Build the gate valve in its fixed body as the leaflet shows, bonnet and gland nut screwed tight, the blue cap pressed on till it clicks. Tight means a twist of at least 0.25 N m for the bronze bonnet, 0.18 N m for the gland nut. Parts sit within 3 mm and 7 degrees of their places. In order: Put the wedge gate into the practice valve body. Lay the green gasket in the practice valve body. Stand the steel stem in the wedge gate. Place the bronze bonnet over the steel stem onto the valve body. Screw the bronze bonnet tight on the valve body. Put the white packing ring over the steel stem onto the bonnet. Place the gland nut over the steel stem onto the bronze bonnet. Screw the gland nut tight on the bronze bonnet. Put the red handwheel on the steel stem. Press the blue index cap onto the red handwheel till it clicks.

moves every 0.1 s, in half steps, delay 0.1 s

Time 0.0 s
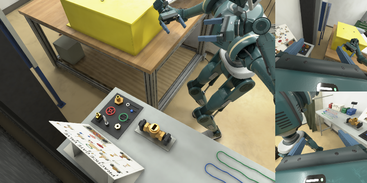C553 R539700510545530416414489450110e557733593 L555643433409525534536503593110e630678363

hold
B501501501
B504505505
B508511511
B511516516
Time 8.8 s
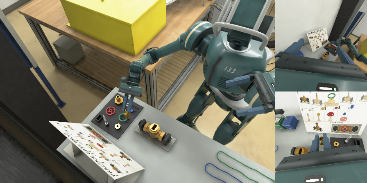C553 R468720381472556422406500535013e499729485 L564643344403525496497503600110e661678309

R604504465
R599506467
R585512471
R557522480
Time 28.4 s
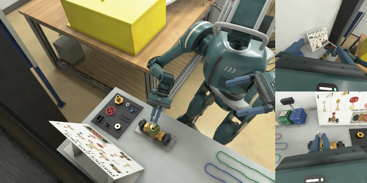C553 R498730371467557425408499540011e504738475 L564643344403525496497503600110e660678309

R500510500
R500510500
R500510500
R500510500
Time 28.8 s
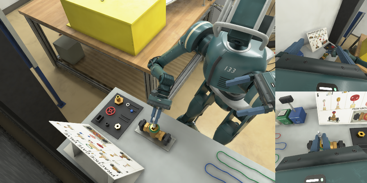C553 R498732371467557425408499540011e505738476 L564643344403525496497503600110e660678309

R500508500
R500508500
R500510500
R500508500
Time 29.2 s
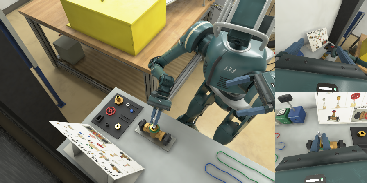C553 R498734371467557425408499540011e506739477 L564643344403525496497503600110e660678309

hold
R501502502
hold
R500502500
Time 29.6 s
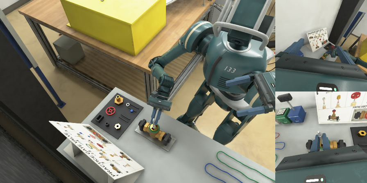C553 R498734371467557425408499540011e506739477 L564643344403525496497503600110e660678309

R500502500502502499514
R500502500502502499513
hold
hold
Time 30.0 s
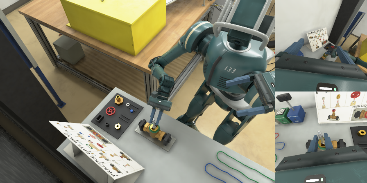C553 R498735371466558425409499541024e506740477 L564643344403525496497503600110e660678309

hold
hold
R504470509506504493500
R504442522512510487500
R498428533519516482500
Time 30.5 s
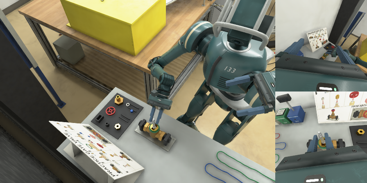C553 R499730373467561428410501543024e505739475 L564643344403525496497503600110e660678309

R489436543524518480540e452436455
R472458554525520477540e447424491
R454486563527520476540e452424530
R437516570525520477500e469444557
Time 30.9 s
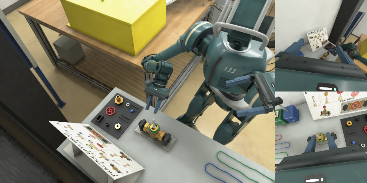C553 R493719384469579446418507557044e493722470 L564643344403525496497503600110e661678309

R428538574523520478500e484460569
R424548573523518478500e491468570
R424550573524518480500
R424550573522518480500
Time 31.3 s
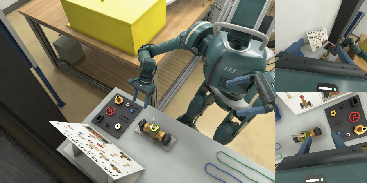C553 R479727398476590463427508568066e491716481 L564643344403525496497503600110e661678309

R424550573522518480500
R424550575524518480500
R425550573524518480500
R427548572524520480500e494476511
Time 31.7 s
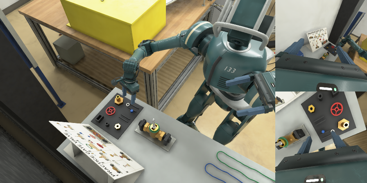C553 R463738414486597482438506578066e491714489 L564643344403525496497503600110e661678309

R430546568522518480500e491474504
R438540561519516484500
R451538550515512488500
R469536530509506494500
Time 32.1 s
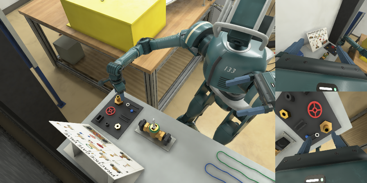C553 R449747428499600498449501586066e490710490 L564643344403525496497503600110e661678309

R485534512504502499500
R496522501
hold
R500500500
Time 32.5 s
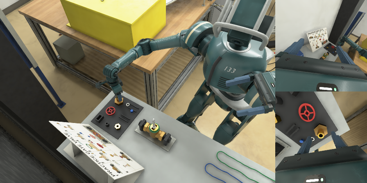C553 R446753430501600501450500587066e490711489 L564643344403525496497503600110e661678309

hold
R500504500
R502518499500502500500
R502532499500504500500
R499538498
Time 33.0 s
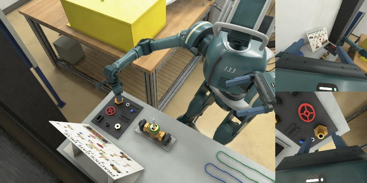C553 R446756430501600501451500587066e491713489 L564643344403525496497503600110e661678309

R499536498
R500534500
R500530500
R500518500
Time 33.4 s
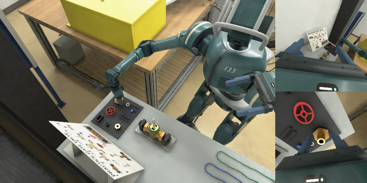C553 R446762430501600501452500587066e491715489 L564643344403525496497503600110e661678309

hold
hold
R500500500500500500475
R500500500
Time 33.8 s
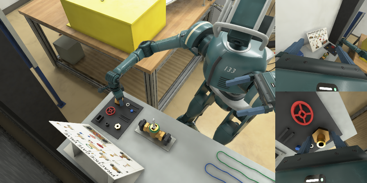C553 R446765430501600501451500587064e492715489 L564643344403525496497503600110e661678309

hold
hold
hold
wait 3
R506474493500490500500
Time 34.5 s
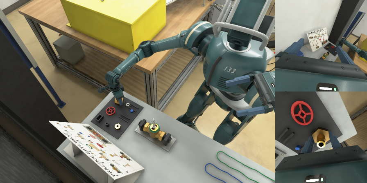C553 R446765430501600501451500587051e492715489 L564643344403525496497503600110e661678309

R514452486500480500500
R519448477499468503500
R522458474500458500500
R525462471500452500500
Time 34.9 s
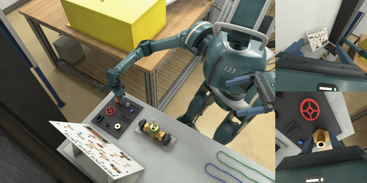C553 R449758428500600500440500580051e491713489 L564643344403525496497503600110e661678309

R530460467500448500500
R534458465500446500500
R537454462500446500500e486468482
R538454459500448500500e486462480
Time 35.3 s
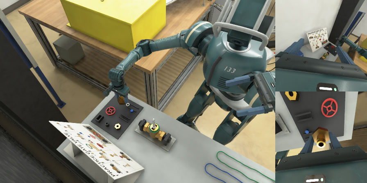C553 R456748420500600500412500548051e488708485 L564643344403525496497503600110e661678309

R538452459500448500500e485456478
R538454459499448498500e486448480
R536454460499448498500e487452473
R536456460500448500500e490454476
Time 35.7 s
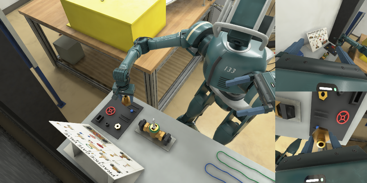C553 R464739411500600501401500510051e485698480 L564643344403525496497503600110e661678309

R535458463500446500500e492458475
R535454463500448500500e494456468
R538452459500448500500e496456469
R539452457500448500500e497450465
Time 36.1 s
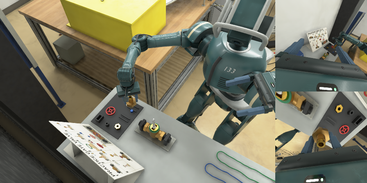C553 R470731404500600501403500476051e484691475 L564643344403525496497503600110e661678309

R538456459499448498500e500456463
R536458460499448498500e502460462
R537462462500448500500e504462462
R538466459500448500500e506466461
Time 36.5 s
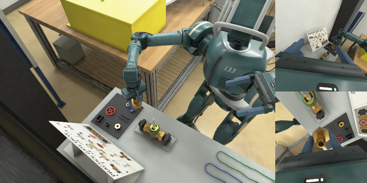C553 R478721395501600501420501441051e484682468 L564643344403525496497503600110e661678309

R539472457500448500500e507476458
R541478456499448498500
R542482455499446498500e511478457
R542488455498446501500e513474456
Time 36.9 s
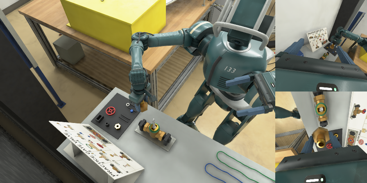C553 R487715386501600501448501414051e486677459 L564643344403525496497503600110e660678309

R541492456498448501500e514480458
R536498460500452500500
R530502467500456500500
R523518476500472500500
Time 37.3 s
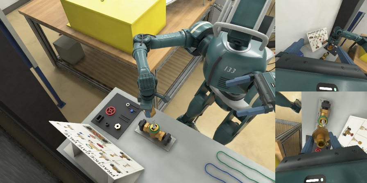C553 R496714376501600501489501401051e489673448 L564643344403525496497503600110e661678309

R515532483
R508536493
R503530497
R500518500
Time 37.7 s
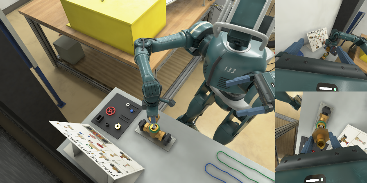C553 R499720373501600501497501400051e490676446 L564643344403525496497503600110e661678309

hold
hold
hold
R500500500
R500502500
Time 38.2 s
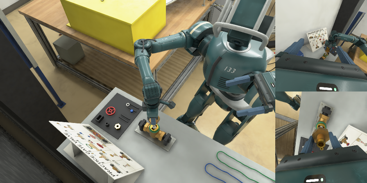C553 R499722373501600501497501400051e489677446 L564643344403525496497503600110e661678309

R500506500
R500508500
R500510500
R500510500
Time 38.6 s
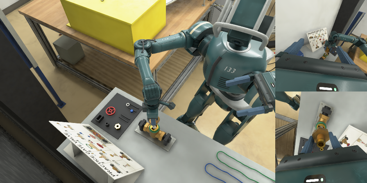C553 R499724373501600501497501400051e489678446 L564643344403525496497503600110e661678309

R501508502
R501508502
R500508500
R500510500
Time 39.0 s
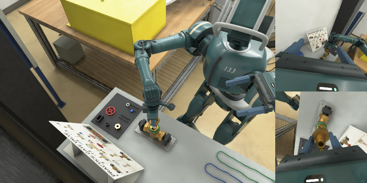C553 R499726373501600501497501400051e489679446 L564643344403525496497503600110e661678309

R500510500
R500508500
R500508500
R500510500
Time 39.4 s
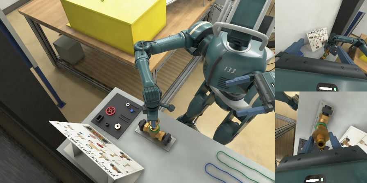C553 R499729373501600501497501400051e489680447 L564643344403525496497503600110e661678309

R500510500
R500508500
R500508500
R500510500
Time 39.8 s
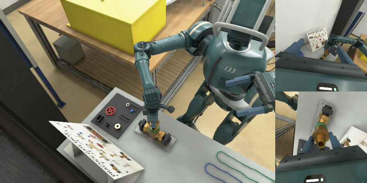C553 R499731373501600501497501400051e489681447 L564643344403525496497503600110e661678309

R500510500
R500508500
R502508499
R503510501
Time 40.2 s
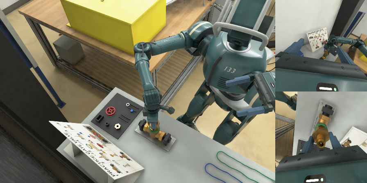C553 R499734373501600501497501400051e489683447 L564643344403525496497503600110e661678309

R501510502
R500508500
R500508500
R500508500
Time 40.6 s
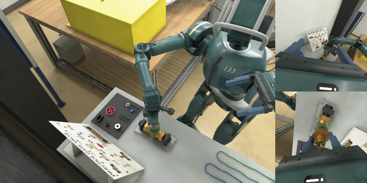C553 R499736373501600501497501400051e489684447 L564643344403525496497503600110e661678309

R500510500
R500510500
R500510500
R500508500
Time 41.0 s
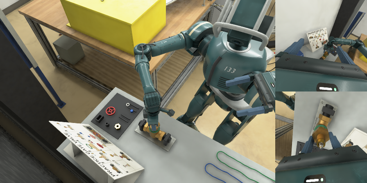C553 R499739373501600501497501400051e489685447 L564643344403525496497503600110e661678309

R500508500
R500510500
R500510500
R500508500
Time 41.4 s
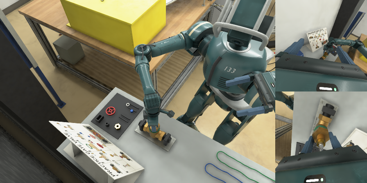C553 R499741373501600501497501400051e489686447 L564643344403525496497503600110e661678309

R500508500
R500508500
R500506500
R500504500
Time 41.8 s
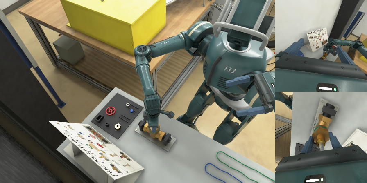C553 R499743373501600501497501400051e489687447 L564643344403525496497503600110e661678309

hold
R500498500
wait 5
R500498500500544500500
R500498500500588500500
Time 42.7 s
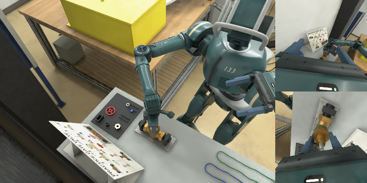C553 R499743373501600501497501400051e489687447 L564643344403525496497503600110e661678309

R500498500500608500500
R500500500500608500500
R500500500500608500500
R500498500502608499500
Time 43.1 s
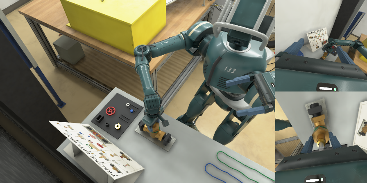C553 R499743373501600500425501433051e489688447 L564643344403525496497503600110e661678309

R500498500502608499500
R500498500502608499500
R500498500502608499500
R500498500502608499500
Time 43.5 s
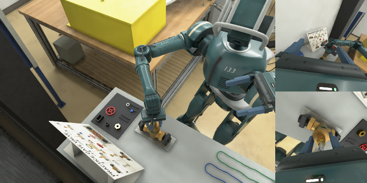C553 R499743373501600500400501507051e489688447 L564643344403525496497503600110e661678309

R500498500502610499500
R498500501502610499500
R498500501502608499500
R498498501502608499500
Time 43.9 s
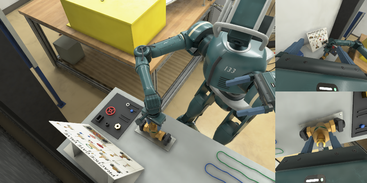C553 R499743373500600500435500576051e489688447 L564643344403525496497503600110e661678309

R498498501502608499500
R498498501502608499500
R498498501502610499500
R498498501502610499500
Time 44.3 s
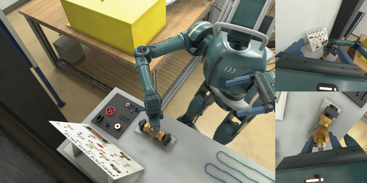C553 R499743373501600500499500600051e489689447 L564643344403525496497503600110e661678309

R498498501502608499500
R498498501502604499500
R498498501502590499500
R499500503502568499515
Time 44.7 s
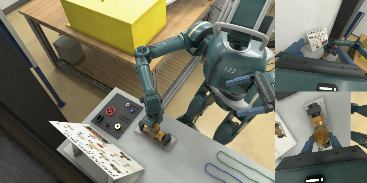C553 R499743373500600500571500571051e489689447 L564643344403525496497503600110e661678309

R499500503502538499500
hold
hold
R500502500502492499500
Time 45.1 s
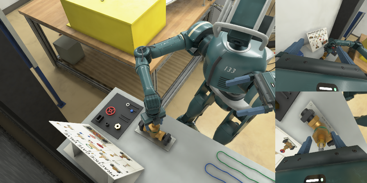C553 R499743373500600500590499545066e489690447 L564643344403525496497503600110e661678309

R500502500500454500500
R500500500500412500500
R500500500500392500500
R500500500499388498500
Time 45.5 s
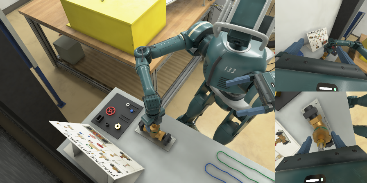C553 R499743373501600501570499571066e489689447 L564643344403525496497503600110e661678309

R500500500499386498500
R500498500498386501500
R500498500498386501500
R500500500500386500500
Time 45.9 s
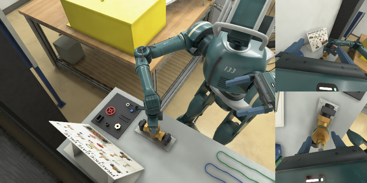C553 R499743373501600501484500599066e489689447 L564643344403525496497503600110e661678309

R500500500500388500500
R500500500500388500500
R500500500499386498500
R500500500499386498500
